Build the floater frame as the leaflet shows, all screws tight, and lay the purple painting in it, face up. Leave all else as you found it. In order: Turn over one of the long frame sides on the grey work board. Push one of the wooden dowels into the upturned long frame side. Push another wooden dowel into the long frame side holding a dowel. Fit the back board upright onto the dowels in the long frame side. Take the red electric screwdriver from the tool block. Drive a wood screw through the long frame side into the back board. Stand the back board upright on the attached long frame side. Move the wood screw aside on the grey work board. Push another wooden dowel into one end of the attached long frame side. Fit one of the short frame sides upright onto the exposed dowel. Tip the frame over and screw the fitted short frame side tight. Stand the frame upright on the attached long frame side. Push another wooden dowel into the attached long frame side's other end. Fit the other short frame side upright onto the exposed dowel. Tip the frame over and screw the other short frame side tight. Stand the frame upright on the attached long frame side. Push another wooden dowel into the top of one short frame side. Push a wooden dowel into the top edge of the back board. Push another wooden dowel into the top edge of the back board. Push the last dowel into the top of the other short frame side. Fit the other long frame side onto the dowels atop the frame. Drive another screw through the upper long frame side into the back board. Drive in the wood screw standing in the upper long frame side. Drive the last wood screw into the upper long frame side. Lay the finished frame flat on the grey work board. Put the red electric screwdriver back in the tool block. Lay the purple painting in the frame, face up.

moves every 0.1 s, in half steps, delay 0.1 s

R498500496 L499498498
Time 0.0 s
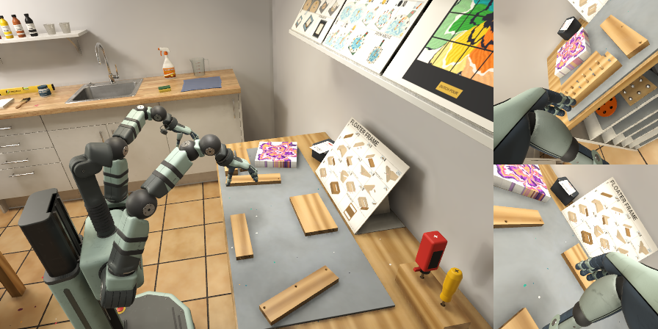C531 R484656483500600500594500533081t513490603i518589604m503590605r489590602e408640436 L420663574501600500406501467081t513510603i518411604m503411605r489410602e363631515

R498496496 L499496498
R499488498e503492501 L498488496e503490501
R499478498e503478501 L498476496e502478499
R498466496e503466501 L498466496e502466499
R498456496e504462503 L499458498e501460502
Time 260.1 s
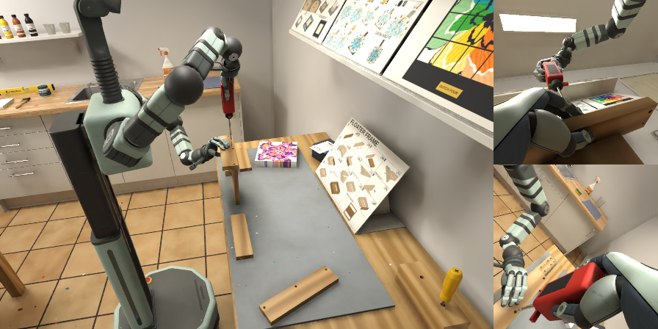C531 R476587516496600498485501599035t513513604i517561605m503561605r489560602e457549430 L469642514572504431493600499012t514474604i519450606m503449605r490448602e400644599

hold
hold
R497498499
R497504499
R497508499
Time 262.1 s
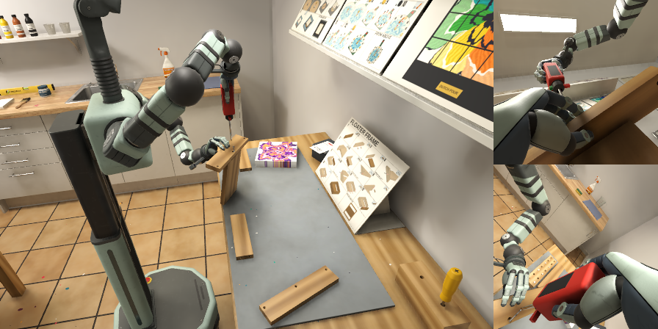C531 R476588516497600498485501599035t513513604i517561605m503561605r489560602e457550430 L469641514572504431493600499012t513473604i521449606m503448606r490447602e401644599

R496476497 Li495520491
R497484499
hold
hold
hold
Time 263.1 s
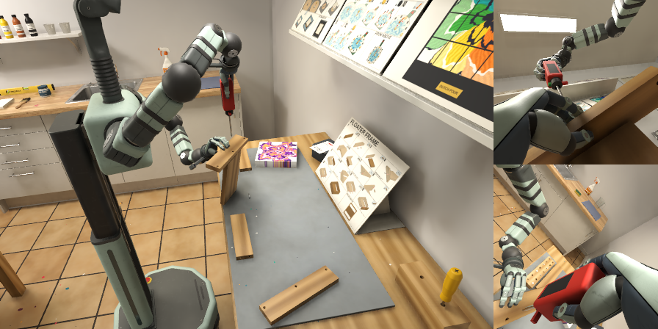C531 R476584516497600498485501599035t511513604i517560605m503562605r489560602e456548431 L469641514572504431493600499012t513473604i521449606m503448606r490447602e401644599

hold
hold
hold
hold
hold
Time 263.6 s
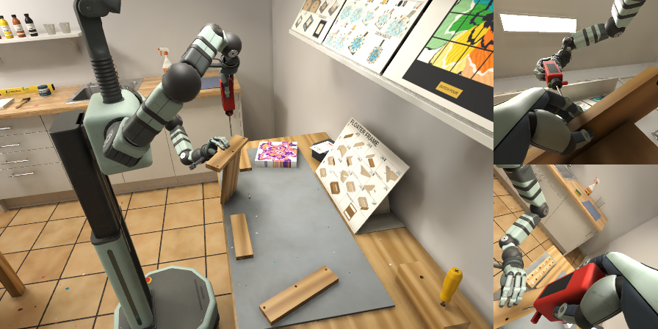C531 R476584516497600498485501599035t511513604i517560605m503562605r489560602e456548431 L469641514572504431493600499012t514473604i521449606m504448605r490447602e401644599

Rt507553472 Lt503475489i496521490m500507497
hold
hold
Li499520491
R497498499
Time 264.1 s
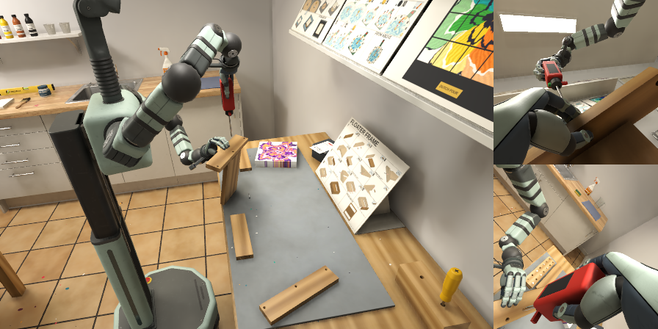C531 R476584515497600498485501599035t511513604i517560605m503561605r489560602e456548431 L469641514572504431493600499012t513473604i517449606m504448605r490447602e401644599

hold
Li496521490
hold
hold
L494502501499500498500i500520492
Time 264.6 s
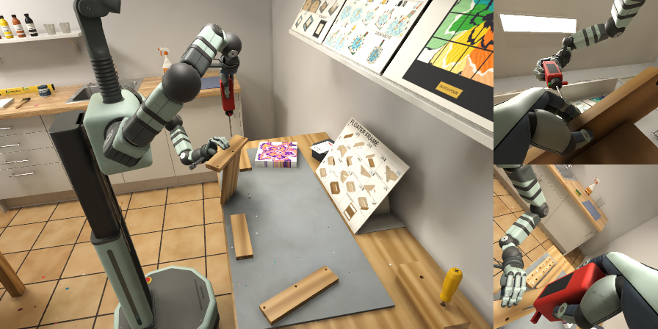C531 R476584515497600498485501599035t511513604i517560605m503561605r489560602e456548431 L469641514572504431493600499012t513473604i516449606m504448605r490447602e401644599

L488502504498500496500
L483502507496498493500i501519492
L480504509495498491500
L477504508497500490500
L478504510497500490500
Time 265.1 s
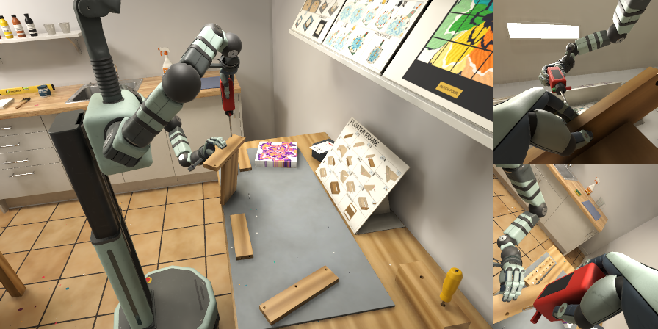C531 R476584515497600498485501599035t511513604i517560605m503561605r489560602e456548431 L465641515573498431499600496012t513473604i513449606m503448605r490447602e399645598

Rt508553471i500468484 L478506510494500489500
L477506508494500489500
L480506506495500491500
L487504505496500493500
L492504502
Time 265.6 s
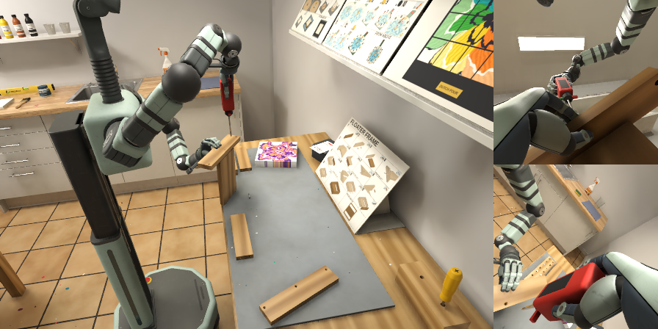C531 R476584515497600498485501599035t513513604i517560605m503561605r489560602e456548431 L460642518572489431508599493012t513473604i513449606m503448605r490447602e397648597

L496502500
hold
hold
hold
hold
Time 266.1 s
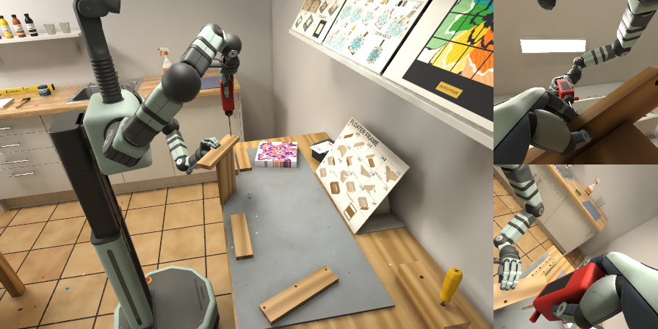C531 R476585515497600498485501599035t513513604i517560605m503561605r489560602e456548431 L460642518572488431509599492012t513473604i513449606m503448605r490447602e396648597

Lt503476490i503520492r500504499
hold
hold
R495500525
R494504556
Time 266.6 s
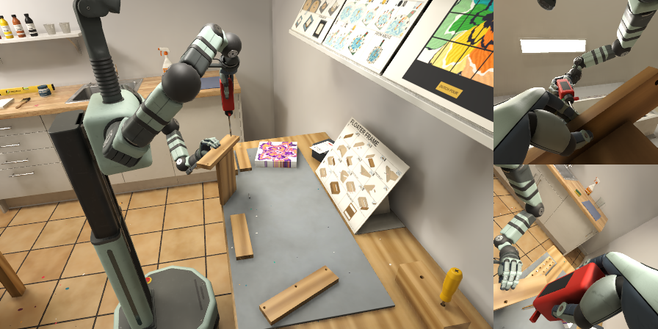C531 R476584516497600498485501599035t513513604i517560605m503561605r489559602e456548431 L460642518572488431509599492012t513473604i513449606m503448605r490447602e396648597

R491508584
R488510600
R487512602
R487512602t505553471m501483493r502493498 Lt502476490i503521491r500504498
R488512600
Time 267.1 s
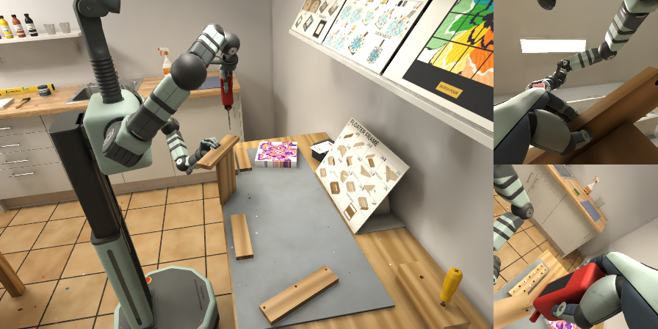C531 R474588539496600498485501599035t513513604i517560605m503561605r489559602e458547449 L460642518572488431509599492012t513473604i514449606m503448605r490447602e396648597

R488512600
R489518597 Lt501476490i498519492r500503499
R490530592
R491550580500502500500e490542587
R493568563
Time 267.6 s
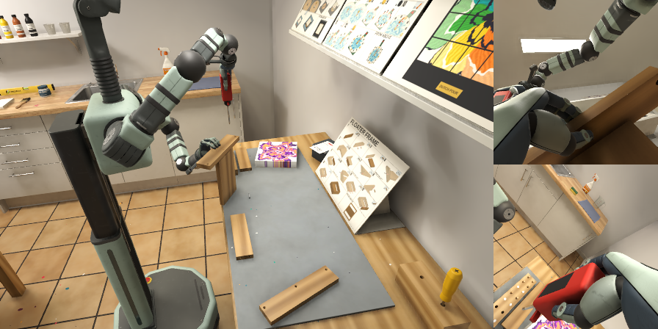C531 R472594565496600498485502599035t513513604i517560605m503561605r489560602e454550475 L460642518572488431509599492012t513473604i517448606m504448605r489447602e396648597

R495584541
R499594519
R500602504
R501600497500500500500
R498602496
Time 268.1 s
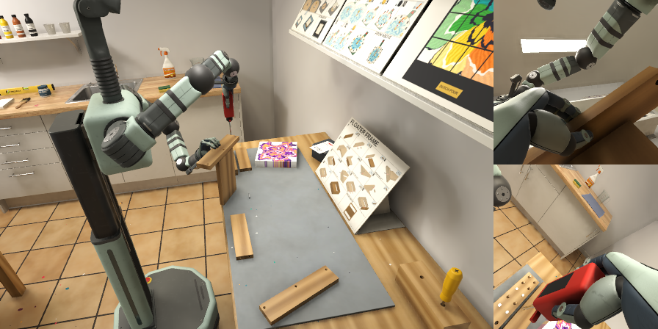C531 R471618574496600498486502599035t513513604i517560605m503561605r489560602e458562484 L460642518572488431509599492012t513473604i517448606m504448605r489447602e396648597

R496598497e525556505
R496580497e521550505
R498560496
R500530496
hold
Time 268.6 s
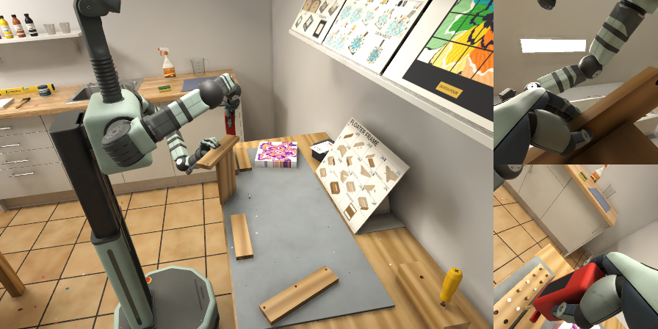C531 R471640574496600497486502599035t513513604i517560605m503561605r489560602e464574484 L460642518572488431509599492012t513473604i517448606m504448605r489447602e396648597

R498496496
hold
hold
hold
R500496496
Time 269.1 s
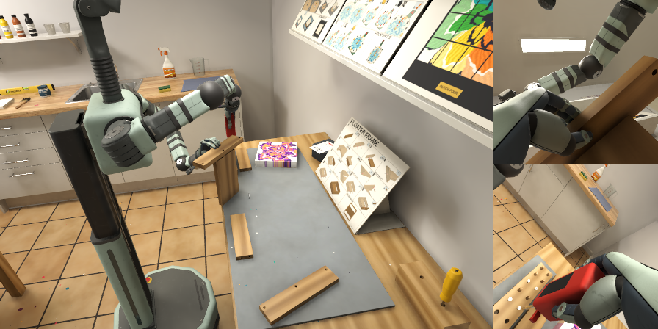C531 R471641574496600497485502599035t513513604i517560605m503561605r489560602e464575484 L460643518572488431509599492012t512473604i517449606m504448605r489447602e396648597

R499494494
hold
hold
hold
hold
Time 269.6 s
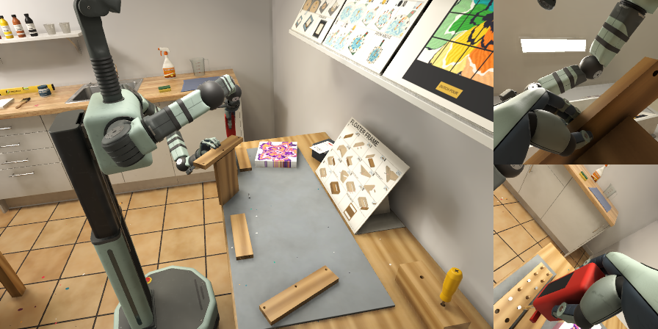C531 R471640574496600497485502599035t513513604i517560605m503561605r489560602e465575484 L460643518572488431509599492012t512473604i517449606m504448605r489447602e396648597

hold
hold
hold
hold
hold
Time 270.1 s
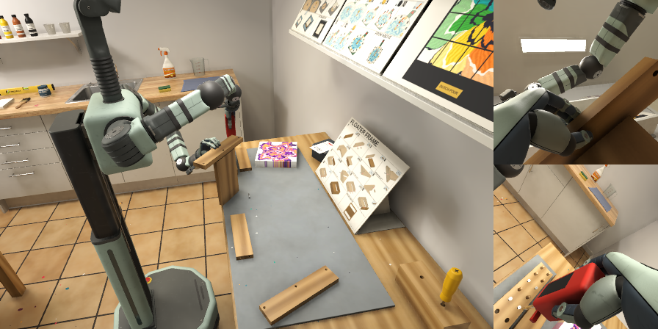C531 R471640574496600497485502599035t513513604i517560605m503561605r489560602e465575484 L460643518572488431509599492012t512473604i517449606m504448605r489447602e396648597

hold
hold
hold
hold
hold
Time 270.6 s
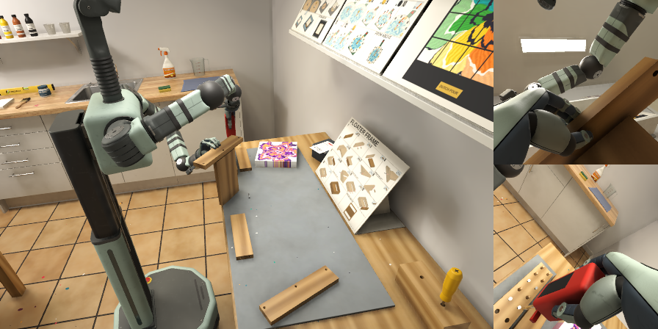C531 R471640574496600497485502599035t513513604i517560605m503561605r489560602e465575484 L460643518572488431509599492012t512473604i517449606m504448605r489447602e396648597

hold
hold
hold
hold
Lt503472487i500523489m500509496
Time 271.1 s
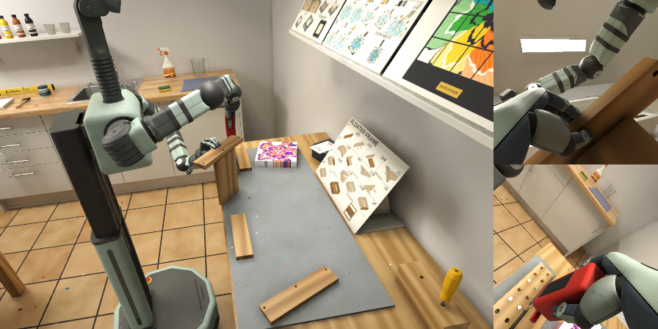C531 R471640574496600497485502599035t513513604i517560605m503561605r489560602e465575484 L460643518572488431509599492012t512473604i517449606m504448605r489447602e396648597

Lt504466482i499526487m500511495r500505498
Rt504553471i500468485r501493499 Lt504465481i499526486
Lt505464480i499527486m501512495
Li497526487
hold
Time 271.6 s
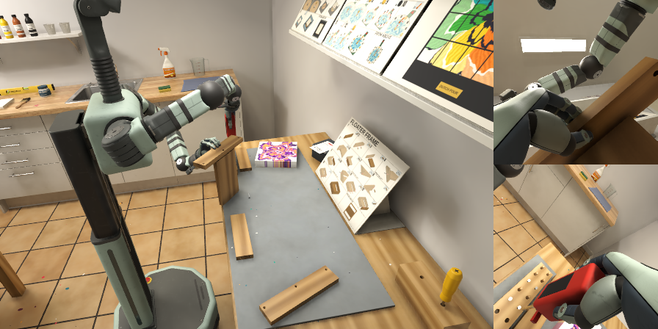C531 R471640574496600497485502599035t511513604i517560605m503561605r489560602e465575484 L460643518572488431509599492012t513473604i518449606m503448605r489448601e396648597

Rt507553472r502491498
R498502496
R495508498
R491514500502500499500
R491516500
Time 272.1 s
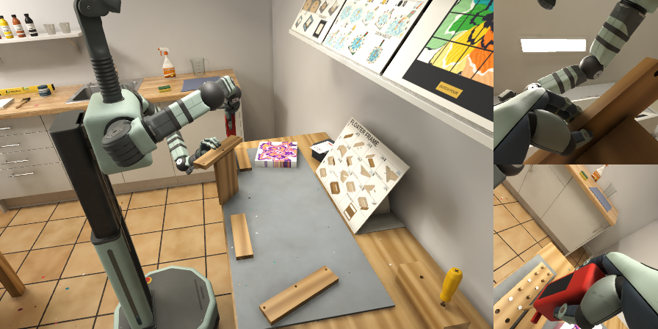C531 R471642574496600498486502599035t510513604i517560605m503561605r489561603e465575484 L460643518572488431509599492011t513473604i520449606m504448605r489448601e396648597

R495512498
R496506497501500497500
R496502497
hold
Rt508553471
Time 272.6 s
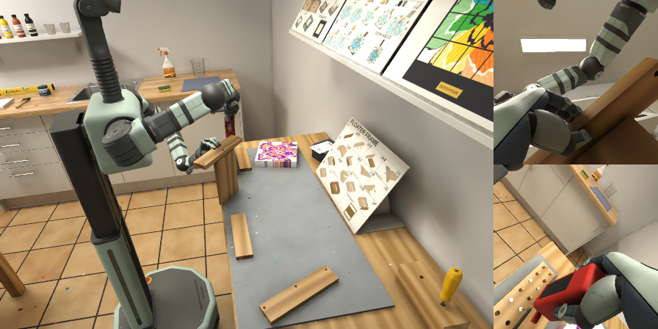C531 R470645575497600498486501599035t510513604i517560605m503561605r489561603e465577485 L460643518572488431509599492011t513473604i520449606m504448605r489448601e396648597

hold
hold
R500498496
R500502496
R498506496
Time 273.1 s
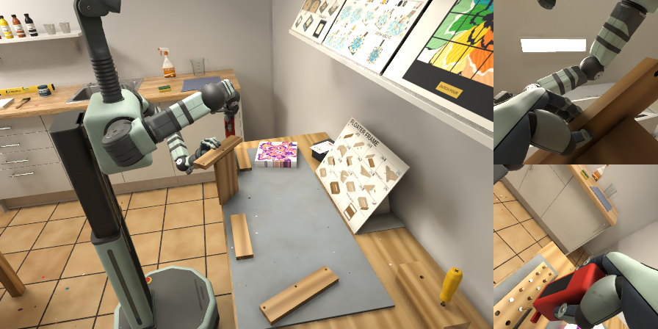C531 R470645574497600498486501599035t511513604i517560605m503561605r489560603e465577485 L460643518572488431509599492011t513473604i520449606m504448605r489448601e396648597

R498506496
R498508496
R498506496
R497506495t509553471
hold
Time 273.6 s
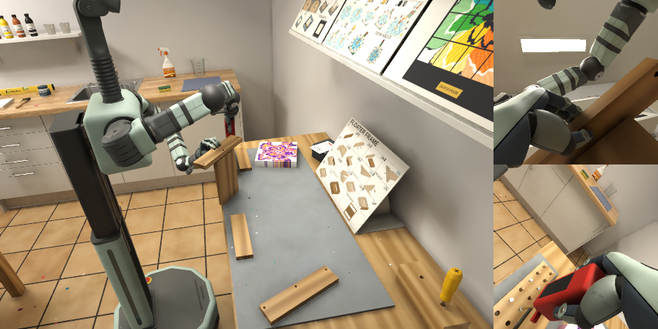C531 R470646575497600499486501599035t511513604i517560605m503561605r489560603e465578485 L460642518572488431509599492011t513473604i520449606m504448605r489448601e396648597

R500508496
hold
hold
hold
hold
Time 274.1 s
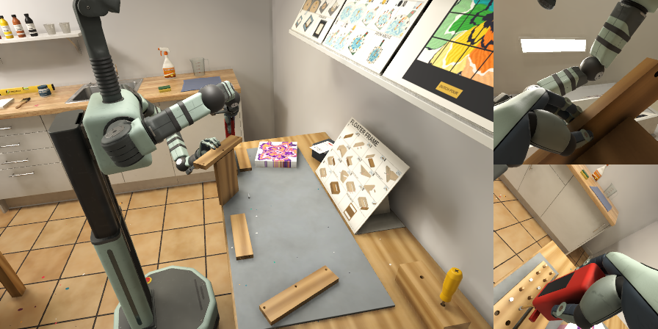C531 R470646575497600499486501599035t514513604i517560605m503561605r489559602e465578485 L460642518572488431509599492011t513473604i520449606m504448605r489448601e396648597

Li496527486m500513494r501504499
hold
hold
R497506495
hold
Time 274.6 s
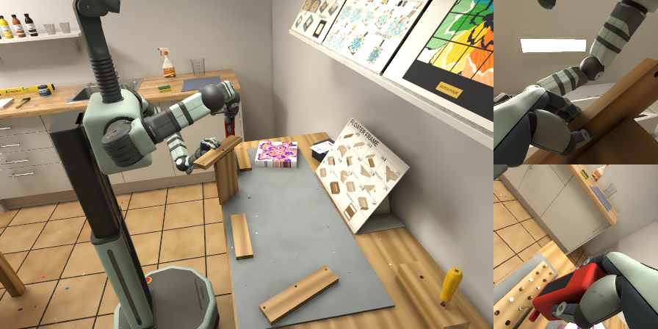C531 R470646575497600499486501599035t514513604i517560605m503561605r489559602e465578485 L460642518572488431509599492011t513473604i519449606m504448605r489448602e396648597

hold
hold
R498504496
R498498496
R498488496t505554471r501492498
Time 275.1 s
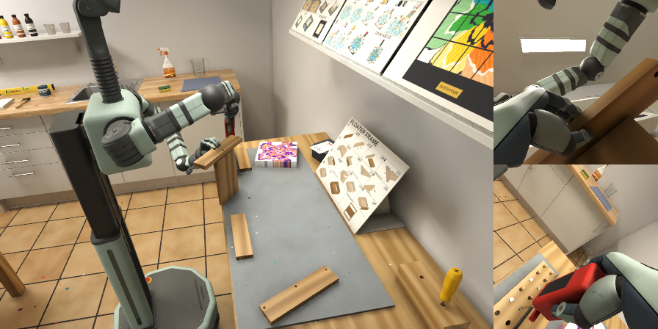C531 R470646575497600499486501599035t514513604i517560605m503561605r489559602e465578485 L460642518572488431509599492011t513473604i519449606m504448605r489448602e396648597

R498474496
R498458496
R498450496
R498456496
R498464496
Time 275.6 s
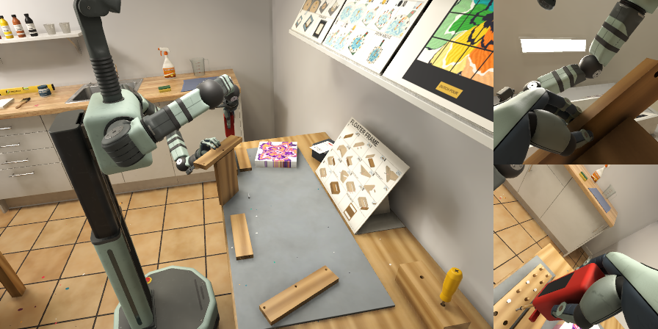C531 R470639574497600498486501599035t514513604i517560605m503561605r488559602e464574484 L460642518572488431509599492011t513473604i519449606m504449605r489448602e396648597

R498480496
R498490496
hold
hold
R498468496500498500500
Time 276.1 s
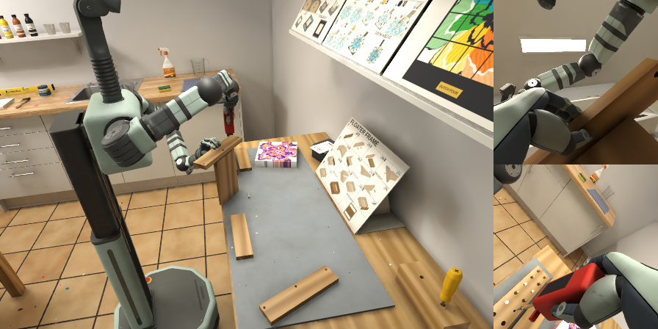C531 R470636574497600498486501599035t514513604i517560605m503561605r488559602e463571484 L460642518572488431509599492011t513473604i519449606m504449605r489448602e396648597

R498436496501496502500 L500500496501500502500
R498406496501494502500t504554471r502491498 L502498495
R498396496500494500500 L502498495501500502500
R496386497500494500500 L502496495501500502500
R496386497500494500500 L502496495502500504500
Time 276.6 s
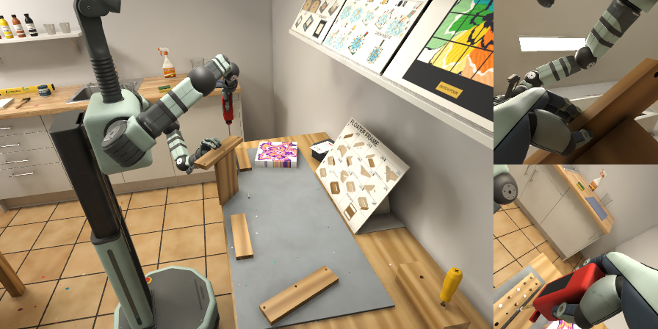C531 R470616574497600498481501598035t513513604i517560605m503561605r488559603e459563484 L460642518572490431507599493011t513473604i519449606m504449605r489448602e396648597

R497386495500494500500 L502496495
R498388492500494500500e453470527 L502496495
R498390479502492499500e458472518
R496396463502492499500
R496416434500492500500
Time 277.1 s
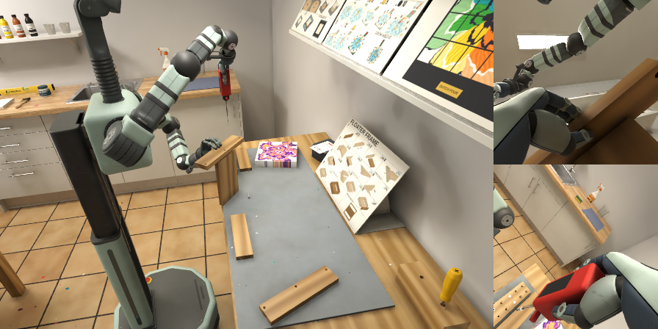C531 R470588572497600498475501597035t512513604i517560605m503561605r489559603e448552488 L461642517572491431506600493011t513473604i519450606m504449605r489448602e397647597

R497438411500492500500
R499466394500492500500
R498484387500492500500
R497494386498492501500
R495496389500494500500
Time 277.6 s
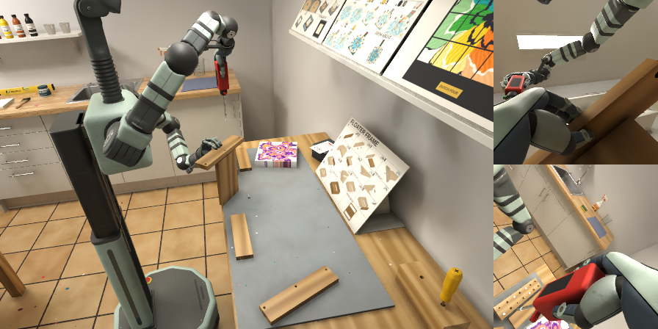C531 R470577548497600498468501595035t512513604i517560605m503561605r489559603e451543467 L461642517572491431506600494011t513473604i519450606m504449605r489448602e397647598

R495498389500494500500 Lt506463480m500512494r501504499
R495498389500494500500e510506404
R497498388498492501500
R496504395498492501500
R496522429498494501500
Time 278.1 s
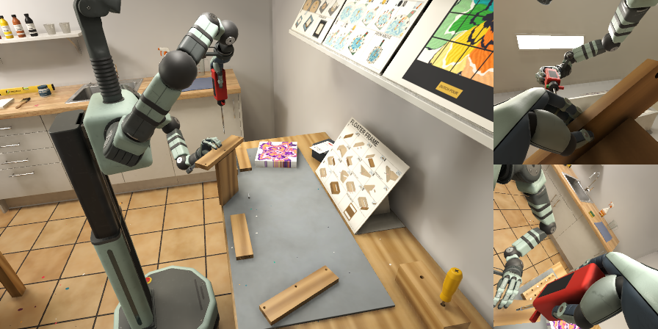C531 R469577520497600498463501593035t512513604i517560605m503561605r489559603e453543439 L461642517572491431506600494011t513474604i519450606m503449605r490448602e397647598

R495538466500496500500
R498530492 L497500499
R498510501
hold
hold
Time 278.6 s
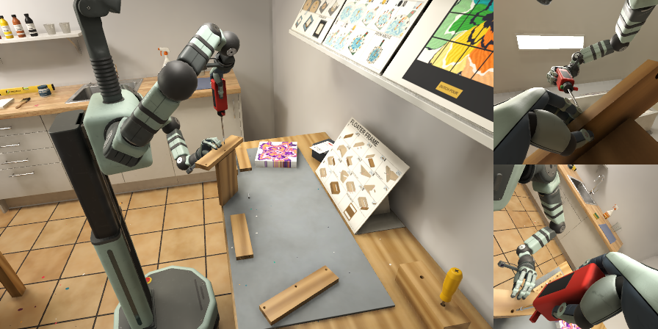C531 R469583513497600498461501592035t512513604i517560605m503561605r489559603e454546429 L461642517572491431506600494011t514474604i519450606m503449605r490448602e397647597

Rt505553471r502490497
hold
hold
R497498499
hold
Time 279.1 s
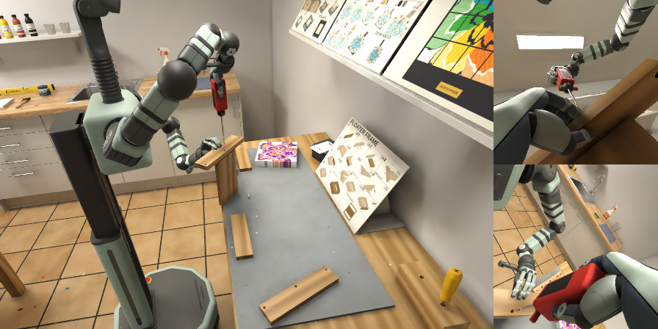C531 R469583513497600498461501592035t512513604i517560605m503561605r489559603e454546430 L461642517572491431506600494011t514473604i519450606m503449605r490448602e397647597

hold
hold
R497498499
hold
hold
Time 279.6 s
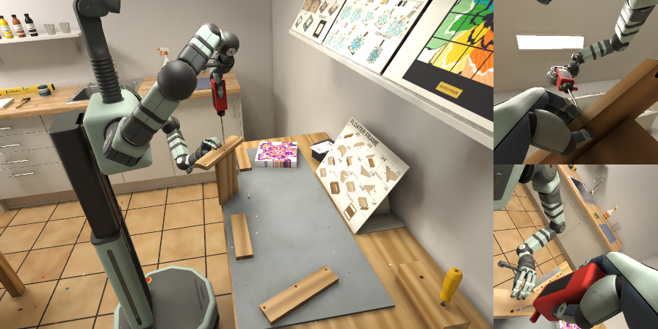C531 R469583513497600498461501592035t512513604i517560605m503561605r489559603e454546430 L461642517572491431506600494011t514473604i519450606m503449605r490448602e397647597

hold
hold
hold
hold
hold
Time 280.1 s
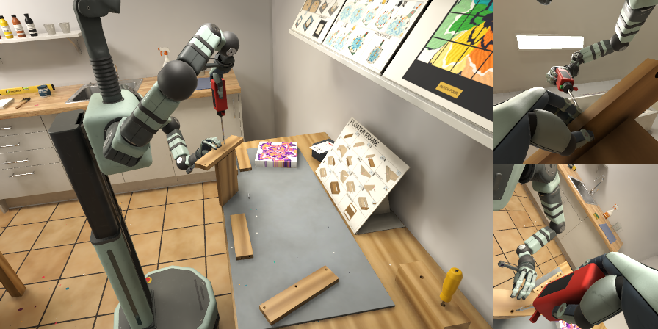C531 R469583513497600498461501592035t512513604i517560605m503561605r489559603e454546430 L461642517572491431506600494011t514473604i519450606m503449605r490448602e397647597

hold
hold
Rm501484494
hold
R496504500
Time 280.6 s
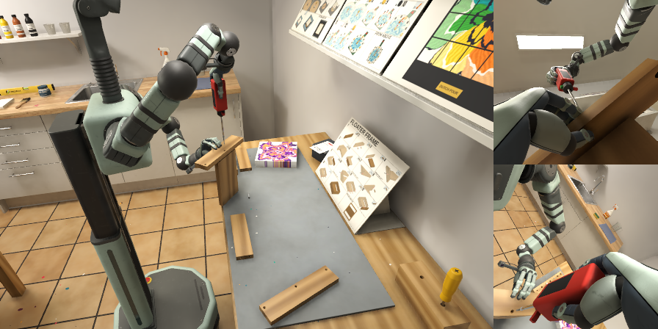C531 R469583513497600498461501592035t512513604i517560605m503561605r489559603e454546430 L461642517572491431506600494011t514473604i519450606m503449605r490448602e397647597

R495512498
R495518498
R495518498499498498500 Lt504463480i497527485
R495510498
R495502498
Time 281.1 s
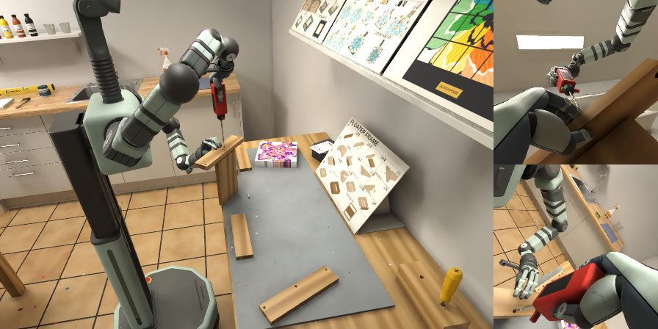C531 R468587513498600497460502592035t512513604i517560605m503561605r489559603e455548429 L461642517572491431506600494011t513473604i519450606m503449605r490448602e397647597

hold
hold
hold
R497500499
R497506499
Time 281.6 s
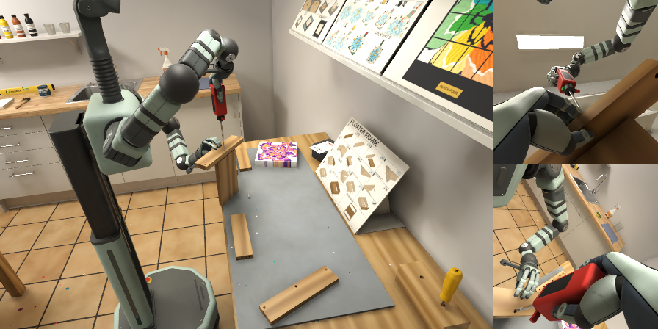C531 R468588513498600497460502592035t512513604i517560605m503561605r489559603e455548429 L461642517572491431506600494011t513473604i519450606m503449605r490448602e397647597

R497508499
R497508499
R497508499
R497510499
R497510499
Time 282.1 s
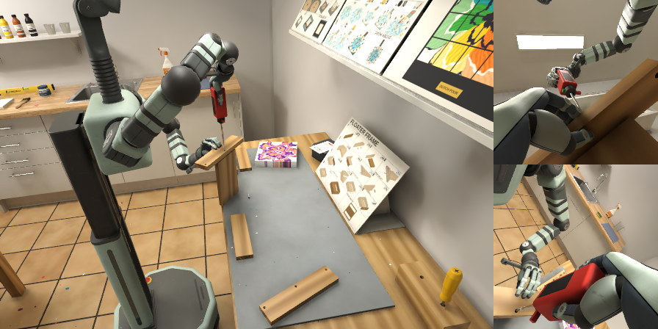C531 R468590513498600498460502592035t512513604i517560605m503561605r489559603e456549428 L461642517572491431506600494011t513473604i519450606m503449605r490448602e397647597

R499508498
R499508498
R497508499
R497508499
R497508499
